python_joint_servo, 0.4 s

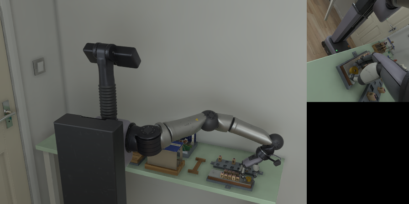R joints 100 38 -64 52 -122 107 -6, 300 -537 41, 0 0 -100, -24 97 0, 19, tips 12 23 104, 20 54 105, 5 55 105, -8 34 49. Torso joints 706. Base. Camera -1073 -601 917, 87 32 -36, 34 -94 -1
arm.servo_j([1.753, 0.660, -1.111, 0.902, -2.135, 1.868, -0.111])
arm.gripper.move(0.019)
arm.move_thumb(0.012, 0.023, 0.104)
arm.move_index(0.020, 0.054, 0.105)
arm.move_middle(0.005, 0.055, 0.105)
arm.move_ring(-0.008, 0.034, 0.049)
torso.move(0.706)
base.move(0.000, 0.000, 0.000)

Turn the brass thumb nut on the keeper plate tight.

arm.servo_j([1.972, 0.649, -1.163, 1.321, -1.751, 1.613, 0.527])
arm.gripper.move(0.004)
arm.move_thumb(0.015, 0.031, 0.102)
arm.move_index(0.019, 0.049, 0.104)
arm.move_middle(0.005, 0.051, 0.104)
arm.move_ring(-0.008, 0.035, 0.047)
